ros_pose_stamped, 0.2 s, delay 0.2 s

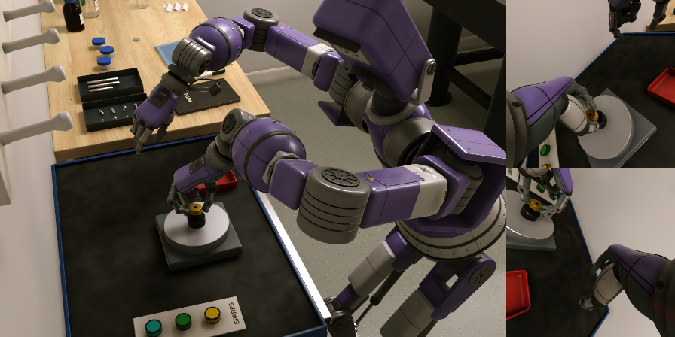R 550 -243 127, 28 -18 -94, 75 65 10, 35, tips 15 12 124, 15 81 125, 6 44 74, -10 40 66. L 494 -37 92, 0 0 -100, -97 24 0, 24, tips 14 -27 124, 24 -66 125, 5 -66 124, -10 -43 56. Base. Camera 665 862 888, -25 -75 -61, -95 32 -1
right_pose: {position: {x: 0.5498, y: -0.2433, z: 0.1272}, orientation: {x: 0.416, y: 0.893, z: -0.023, w: 0.168}}
right_gripper: {position: 0.0349}
right_thumb: {thumb_x: 0.0152, thumb_y: 0.0124, thumb_z: 0.1241}
right_index: {index_x: 0.0152, index_y: 0.0811, index_z: 0.1253}
right_middle: {middle_x: 0.0059, middle_y: 0.0436, middle_z: 0.0744}
right_ring: {ring_x: -0.0097, ring_y: 0.0405, ring_z: 0.0663}
left_pose: {position: {x: 0.4943, y: -0.0374, z: 0.0916}, orientation: {x: -0.616, y: 0.788, z: 0.003, w: 0.001}}
left_gripper: {position: 0.0244}
left_thumb: {thumb_x: 0.0139, thumb_y: -0.0268, thumb_z: 0.1238}
left_index: {index_x: 0.0238, index_y: -0.0662, index_z: 0.1250}
left_middle: {middle_x: 0.0051, middle_y: -0.0662, middle_z: 0.1236}
left_ring: {ring_x: -0.0098, ring_y: -0.0426, ring_z: 0.0560}
base: {forward: 0.0000, left: 0.0000, turn_left: 0.000}

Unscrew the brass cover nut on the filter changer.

right_pose: {position: {x: 0.5497, y: -0.2433, z: 0.1277}, orientation: {x: 0.416, y: 0.893, z: -0.023, w: 0.168}}
right_gripper: {position: 0.0348}
right_thumb: {thumb_x: 0.0149, thumb_y: 0.0130, thumb_z: 0.1242}
right_index: {index_x: 0.0150, index_y: 0.0815, index_z: 0.1251}
right_middle: {middle_x: 0.0063, middle_y: 0.0436, middle_z: 0.0745}
right_ring: {ring_x: -0.0102, ring_y: 0.0404, ring_z: 0.0661}
left_pose: {position: {x: 0.4950, y: -0.0365, z: 0.0922}, orientation: {x: -0.260, y: 0.966, z: 0.000, w: -0.003}}
left_gripper: {position: 0.0272}
left_thumb: {thumb_x: 0.0149, thumb_y: -0.0255, thumb_z: 0.1239}
left_index: {index_x: 0.0238, index_y: -0.0677, index_z: 0.1250}
left_middle: {middle_x: 0.0062, middle_y: -0.0679, middle_z: 0.1245}
left_ring: {ring_x: -0.0098, ring_y: -0.0405, ring_z: 0.0632}
base: {forward: -0.0001, left: 0.0000, turn_left: 0.000}
